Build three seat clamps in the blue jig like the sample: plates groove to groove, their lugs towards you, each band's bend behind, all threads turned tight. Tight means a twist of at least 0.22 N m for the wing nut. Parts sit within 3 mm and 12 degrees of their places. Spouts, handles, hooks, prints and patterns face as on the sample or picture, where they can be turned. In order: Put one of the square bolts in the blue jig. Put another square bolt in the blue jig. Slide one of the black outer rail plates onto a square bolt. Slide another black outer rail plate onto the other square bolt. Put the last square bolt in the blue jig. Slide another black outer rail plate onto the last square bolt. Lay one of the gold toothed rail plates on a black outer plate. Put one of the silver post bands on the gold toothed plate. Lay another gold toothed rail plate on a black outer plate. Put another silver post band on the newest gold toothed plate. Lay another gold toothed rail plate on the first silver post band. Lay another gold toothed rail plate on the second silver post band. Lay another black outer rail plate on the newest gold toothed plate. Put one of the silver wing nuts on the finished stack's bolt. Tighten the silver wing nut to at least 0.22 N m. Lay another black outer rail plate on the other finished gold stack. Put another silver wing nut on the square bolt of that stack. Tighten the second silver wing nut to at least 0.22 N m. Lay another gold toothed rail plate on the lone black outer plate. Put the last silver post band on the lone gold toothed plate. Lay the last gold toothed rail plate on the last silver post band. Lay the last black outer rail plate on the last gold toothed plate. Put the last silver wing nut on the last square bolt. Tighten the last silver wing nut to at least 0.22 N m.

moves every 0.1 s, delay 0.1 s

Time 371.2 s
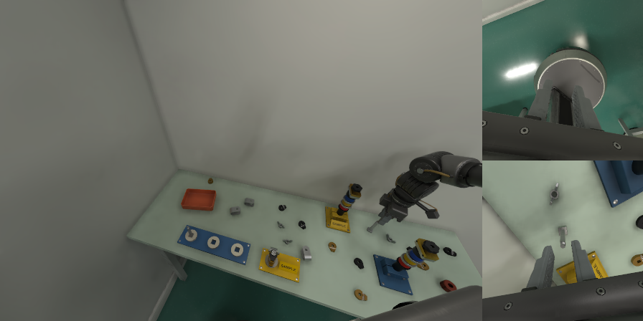C543 R639665343500600500444500417027e646561292 L430685248500600500574500567030e422636172

R498524502500510500500
R498529501500507500500
R499528500500502500500
R500521499
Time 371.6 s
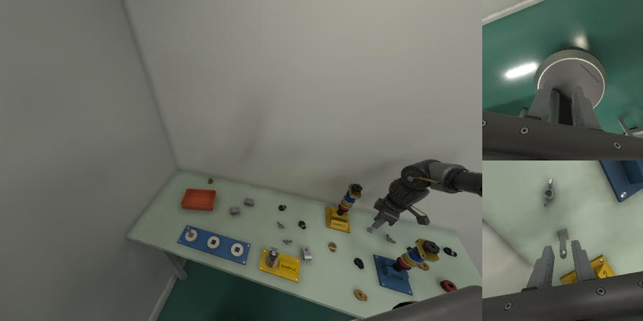C543 R638676343500600500437500423027e642567296 L430685248500600500574500567030e422636171

R500514500500500500474
R500508500
hold
hold
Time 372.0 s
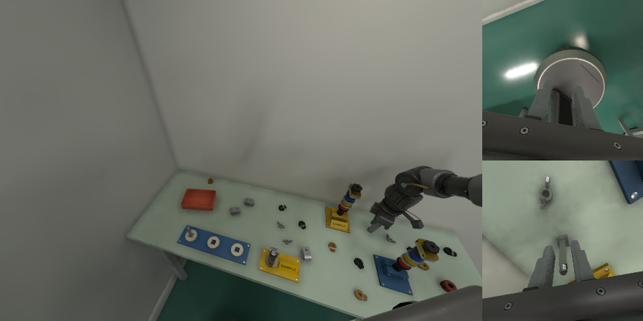C543 R638681343500600500437500423010e641569298 L430685248500600500574500567030e422636172

hold
hold
R500500500
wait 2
R498486498500493500500
R493472496500483500500
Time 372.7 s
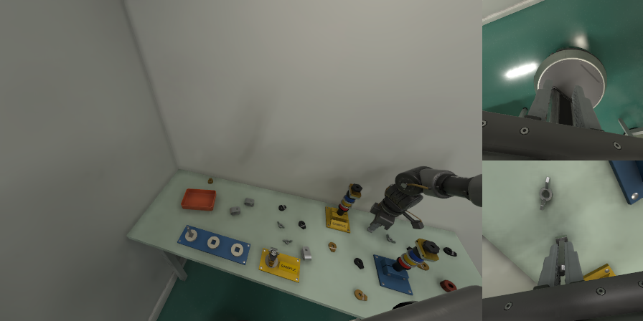C543 R638681343500600500437500423008e641569298 L430685248500600500574500567030e422636172

R479470487500470500500
R464476477500459500500
R452486471500451500500
R445495471499447500500e500496501
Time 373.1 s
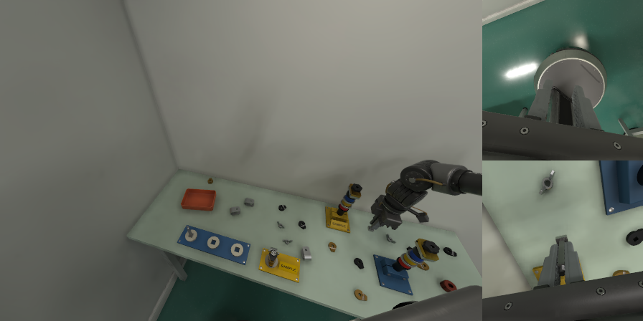C543 R630669338500600500474500403008e646563292 L430685248500600500574500567030e422636172

R440500476499446500500e492499515
R437501483499446501500e485501526
R437501491499447501500
R435500497500446500500
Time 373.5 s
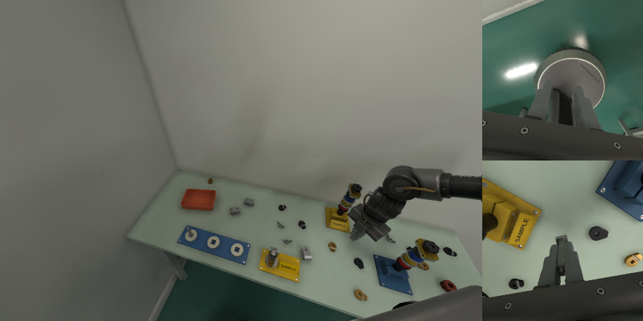C543 R604668327500600500553500415008e643562297 L430685248500600500574500567030e422636172

R434500499500446500500
R434500501500446501500e452506547
R435500502500447500500
R435500502500446500500
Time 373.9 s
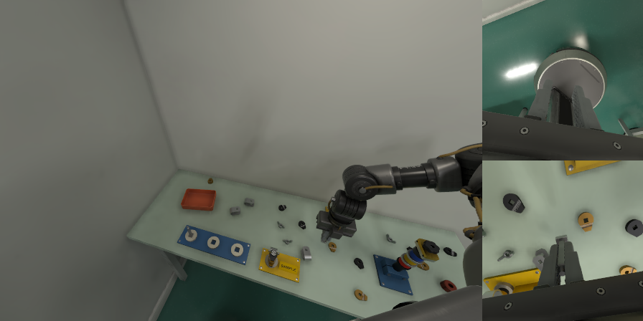C543 R572668326500600500600500492008e619566321 L430685248500600500574500567030e422636172

R435500501499446500500
R435500501500446500500e436504532
R435500501500446501500e433499527
R435500502500447501500
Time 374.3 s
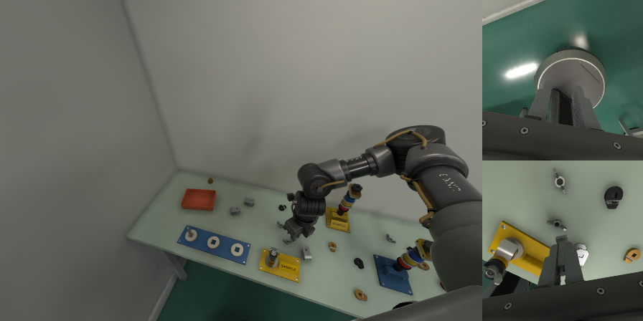C543 R547669327500600500580500560008e599568333 L430685248500600500574500567030e422636172

R435500502500447500500
R435500501500446500500
R435500501500445501500
R436499501500447501500
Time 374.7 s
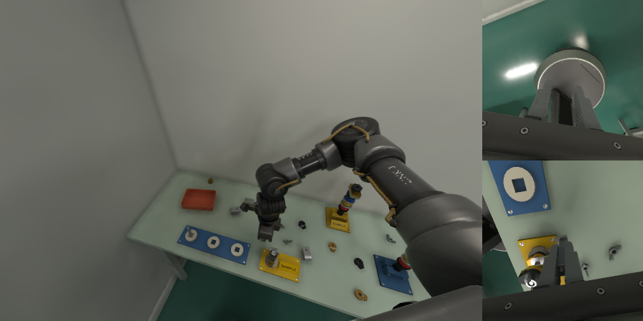C543 R518669327500600500511500599008e568567340 L430685248500600500574500567030e422636172

R435499501500446501500e431491494
R436501502501446500500
R439503502501449500500
R444506501500452501500
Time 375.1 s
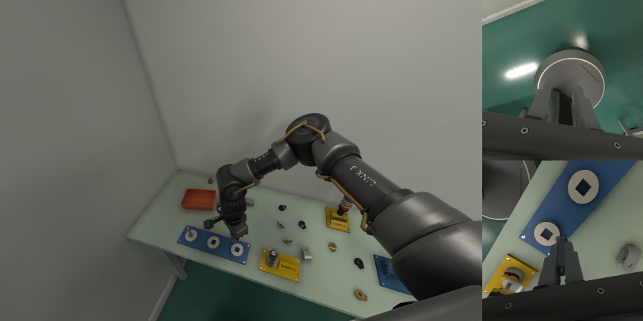C543 R490669328500600500435500576008e539564337 L430685248500600500574500567030e422636172

R463512501500465501500
R481516500500479501500
R494511500500490501500
hold
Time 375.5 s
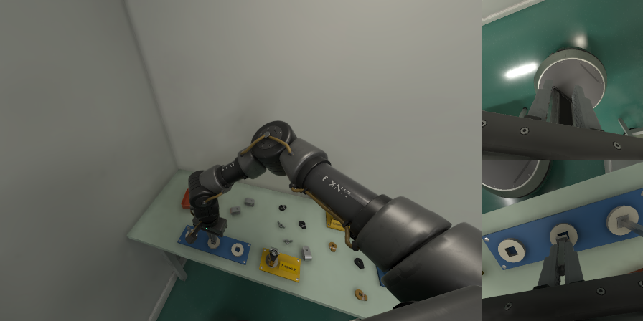C543 R473674328500600500405500532008e521566330 L430685248500600500574500567030e422636172

hold
hold
R500501500
R501503500500500499500
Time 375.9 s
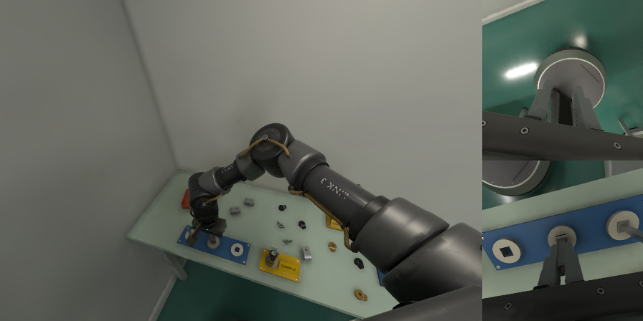C543 R472675328499600500404499529008e521567330 L430685248500600500574500567030e422636172

R501504500
R501504500
R500504500
R500503500
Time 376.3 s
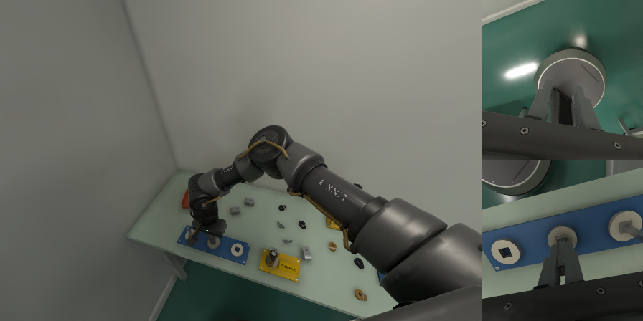C543 R473677328500600500404500529008e520568329 L430685248500600500574500567030e422636172

hold
hold
hold
R500502500
R500504500
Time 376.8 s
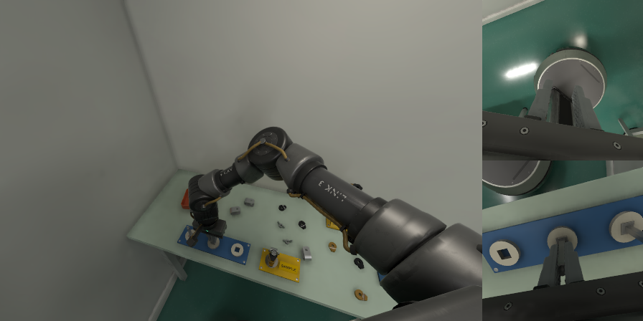C543 R472677328500600500404500529008e520569329 L430685248500600500574500567030e422636172

hold
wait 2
R501500500500500500519
hold
hold
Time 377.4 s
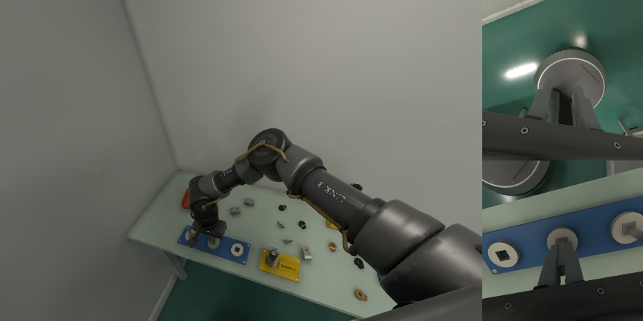C543 R472678328500600500404500529008e520569329 L430685248500600500574500567030e422636172

R500500500
hold
hold
R500492500
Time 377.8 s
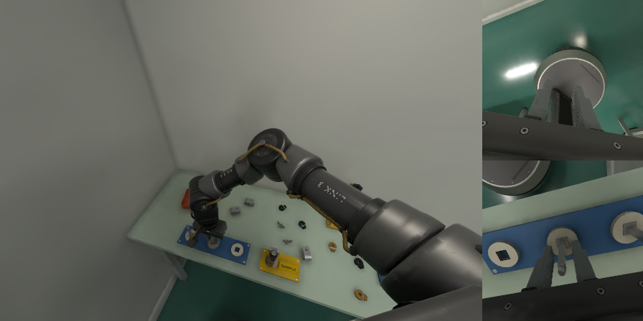C543 R473678328500600500404500529027e520569329 L430685248500600500574500567030e422636172

R500478500
R502468501500502500518
R504466500500505500500
R516473503500514500500
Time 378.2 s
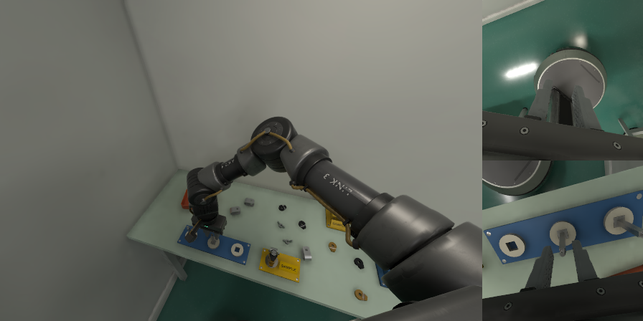C543 R473668328500600500405500531036e521563331 L430685248500600500574500567030e422636172

R534486507500526500500
R549497511500536500500
R558503513500541500500
R561507513500543500500
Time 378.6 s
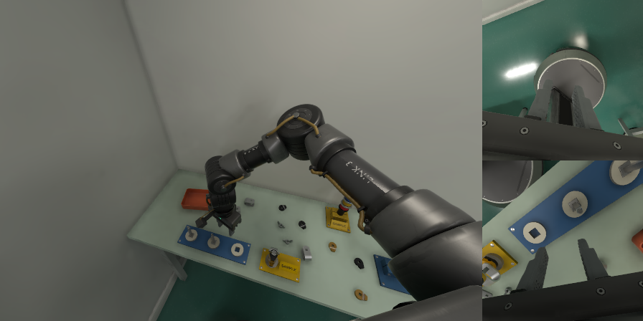C543 R489663332500600500427500568045e536558337 L430685248500600500574500567030e422636172

R561507513500544500500
R560507513500544500500
R560507512500544500500
R560507512500544500500e559505494
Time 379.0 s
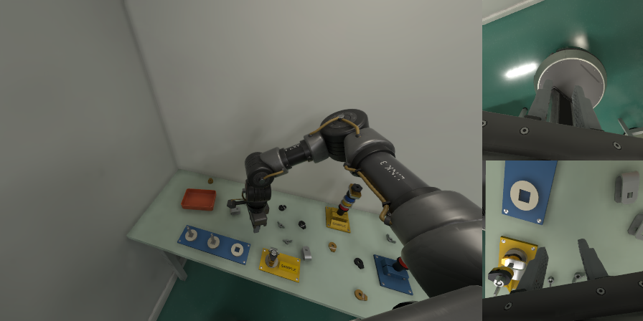C543 R516666338500600501485499599045e564563341 L430685248500600500574500567030e422636172

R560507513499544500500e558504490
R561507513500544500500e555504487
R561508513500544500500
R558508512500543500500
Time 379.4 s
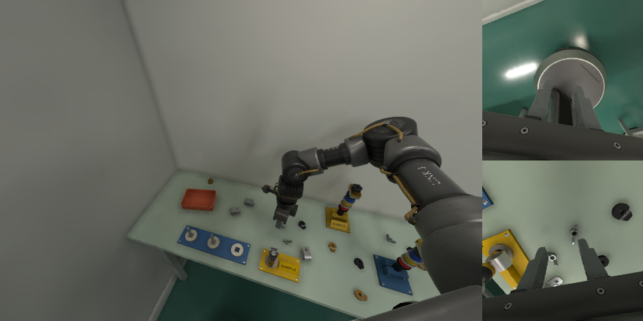C543 R546670344500600500557500582045e596565334 L430685248500600500574500567030e422636172

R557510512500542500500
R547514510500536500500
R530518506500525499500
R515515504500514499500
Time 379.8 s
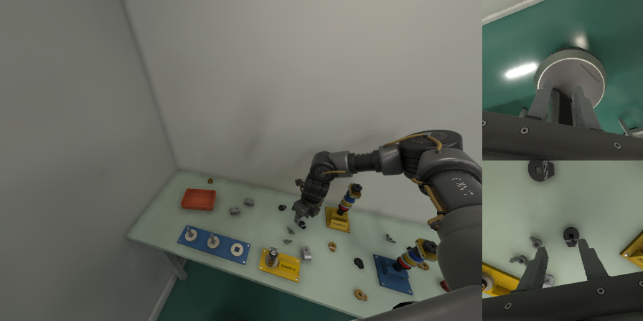C543 R565675348499600500589501545045e609568328 L429685248500600500574500567030e422636172

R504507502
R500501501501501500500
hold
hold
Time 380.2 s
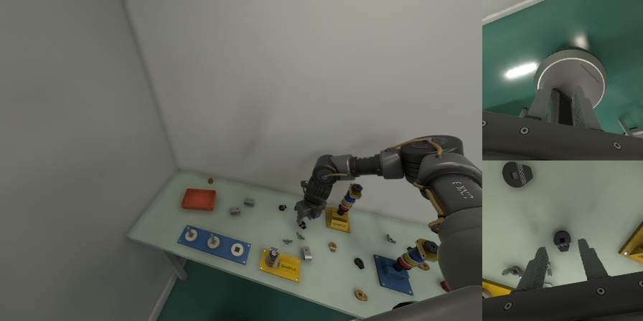C543 R567678349500600500593500537045e611571326 L430685248500600500574500567030e422636172

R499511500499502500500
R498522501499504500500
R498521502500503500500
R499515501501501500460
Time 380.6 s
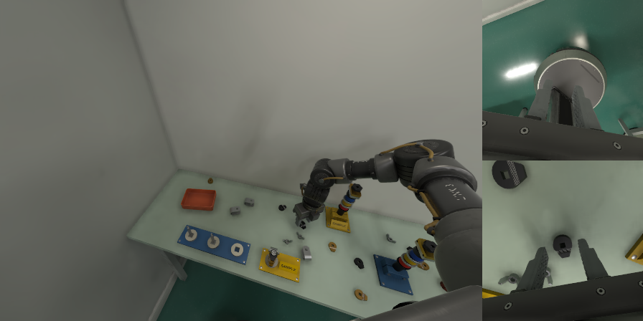C543 R567684349500600499594500533045e608576327 L430685248500600500574500567030e422636171

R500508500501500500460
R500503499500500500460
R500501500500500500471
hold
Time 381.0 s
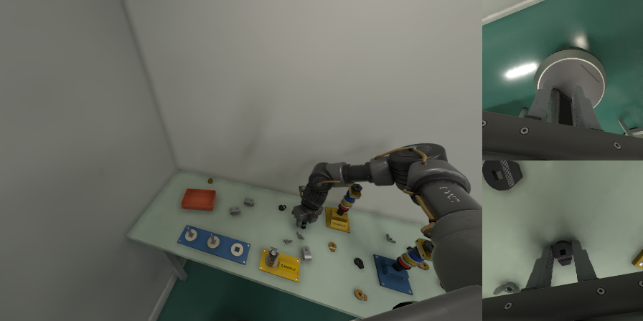C543 R567687350500600500594500533028e607577327 L430685248500600500574500567030e422636172

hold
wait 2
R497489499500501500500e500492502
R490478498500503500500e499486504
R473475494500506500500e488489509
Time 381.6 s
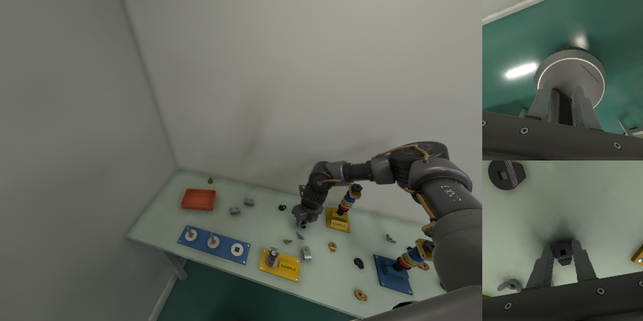C543 R566684349500600500595500532028e607576327 L430685248500600500574500567030e422636171

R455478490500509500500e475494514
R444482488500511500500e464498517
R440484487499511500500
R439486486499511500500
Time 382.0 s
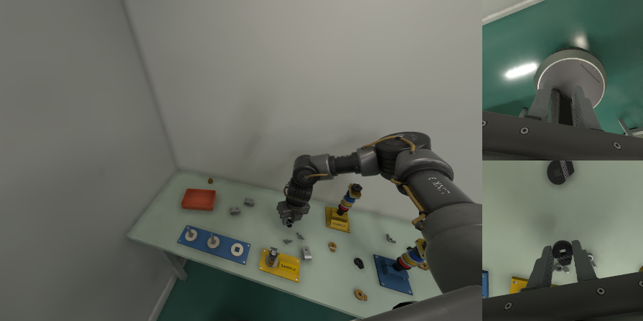C543 R546675345500600500598500518028e599572332 L430685248500600500574500567030e422636172

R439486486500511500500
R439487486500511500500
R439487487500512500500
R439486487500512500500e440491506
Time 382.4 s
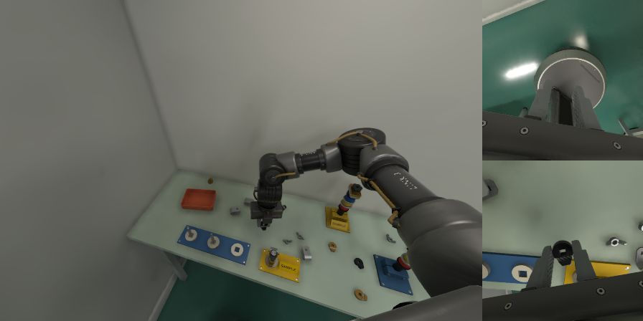C543 R519669339500600500600500501028e577573338 L430685248500600500574500567030e422636172

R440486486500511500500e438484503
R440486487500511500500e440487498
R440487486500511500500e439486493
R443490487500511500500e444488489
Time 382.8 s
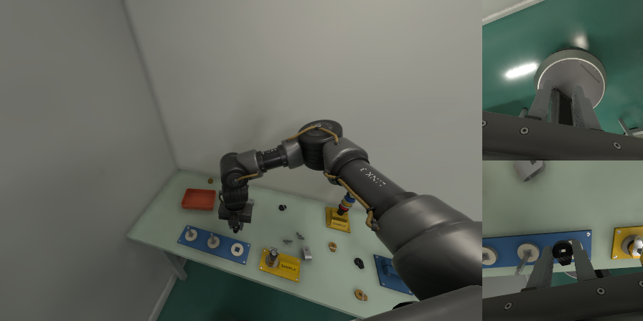C543 R492662333500600500599500484028e550569339 L430685248500600500574500567030e422636172

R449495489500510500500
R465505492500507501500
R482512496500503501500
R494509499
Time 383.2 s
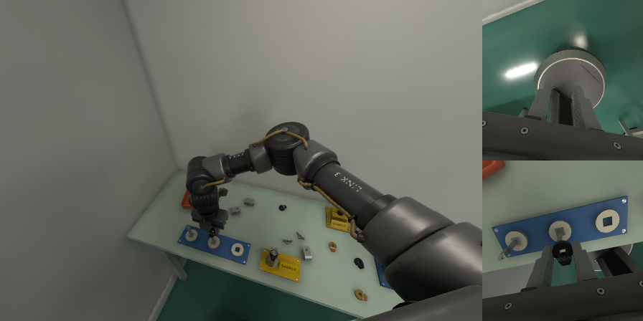C543 R474663328500600500596500472028e529568334 L430685248500600500574500567030e422636172

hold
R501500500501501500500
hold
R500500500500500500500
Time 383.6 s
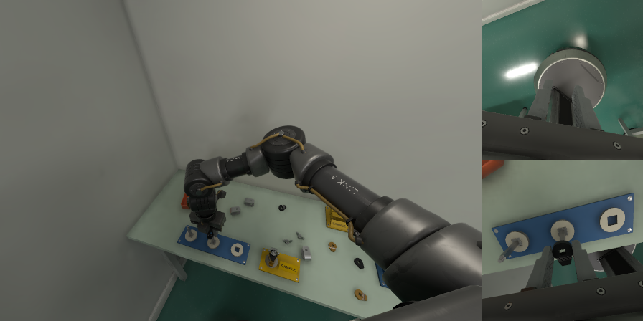C543 R472664328500600500596500470028e527569333 L430685248500600500574500567030e422636172

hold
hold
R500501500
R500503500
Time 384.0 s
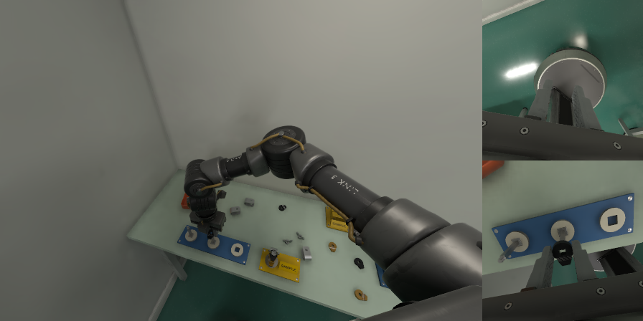C543 R472664328500600500596500471028e527569332 L430685248500600500574500567030e422636172

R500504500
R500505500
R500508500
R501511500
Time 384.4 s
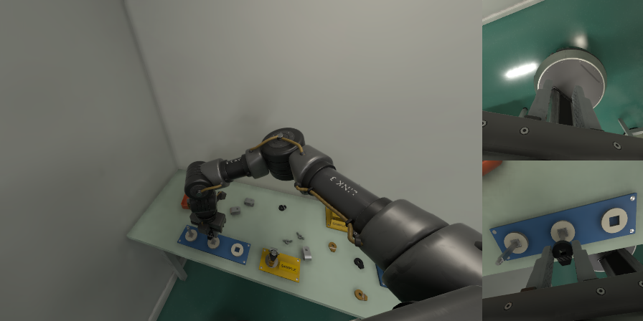C543 R472666328500600500596500471028e527571332 L430685248500600500574500567030e422636172

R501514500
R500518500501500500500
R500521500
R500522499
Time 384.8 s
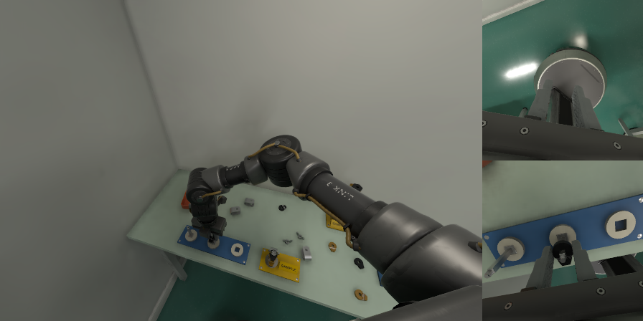C543 R473674328500600501596500471028e526575331 L430685248500600500574500567030e422636172

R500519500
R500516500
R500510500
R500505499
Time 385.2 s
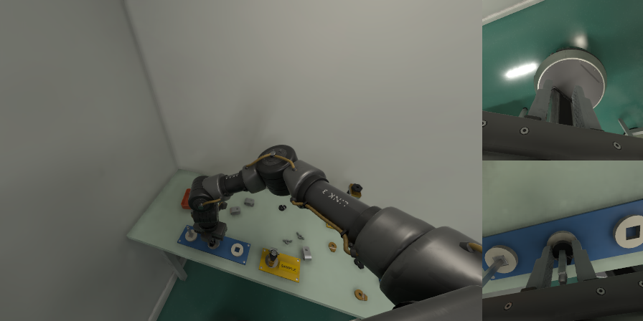C543 R473682328500600501596500471028e525581329 L430685248500600500574500567030e422636172

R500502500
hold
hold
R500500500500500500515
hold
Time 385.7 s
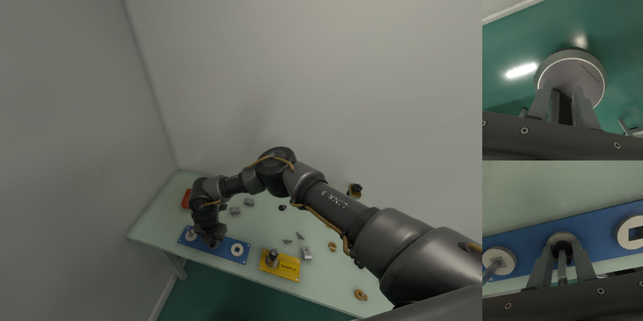C543 R472682328500600501596500471028e525582328 L430685248500600500574500567030e422636172

hold
hold
R501491500
R500475500
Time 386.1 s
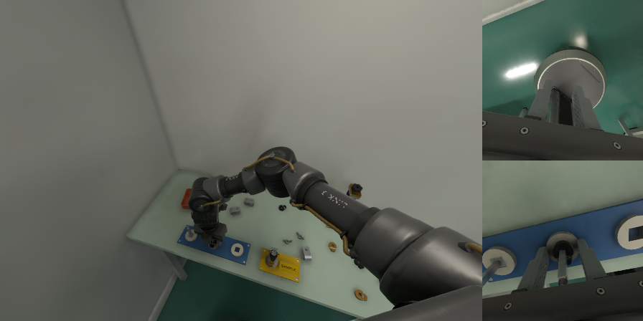C543 R473682328500600501596500471043e525581329 L430685248500600500574500567030e422636172

R500463501500501500509
R502457501500503499500e504469509
R512464506500513499500
R528479516501528499500e528483513
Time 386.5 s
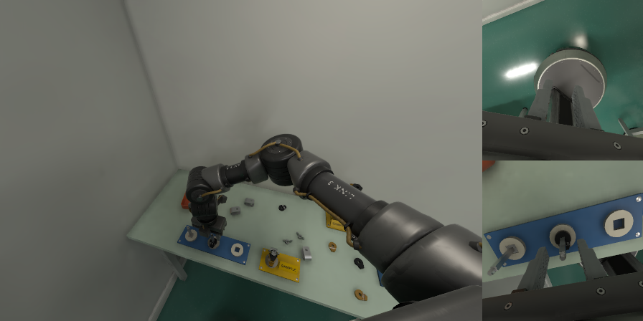C543 R473668328500600501595500469046e527572332 L430685248500600500574500567030e422636172

R544495524502540499500e537491514
R554503530502548498500e542499512
R559507532501553497500e543498510
R559508532501554497500e543501507
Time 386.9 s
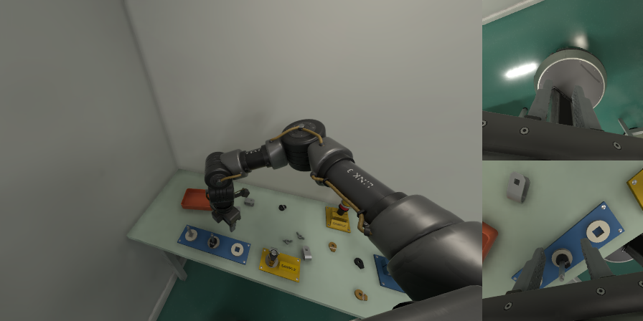C543 R490663338503600503564500423052e542568337 L430685248500600500574500567030e422636172

R559508531501554496500e543506504
R559508530500553496500e537502503
R558508530499553496500e534501501
R558508531499554496500e534504498
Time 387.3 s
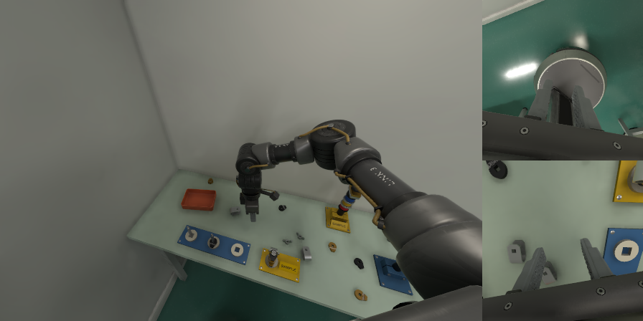C543 R516667352510600498487500401052e560569340 L430685248500600500574500567030e422636172

R556509529498553497500e528504498
R554511528498551497500e522507497
R545514524498544498500e515513496
R529519515499532499500
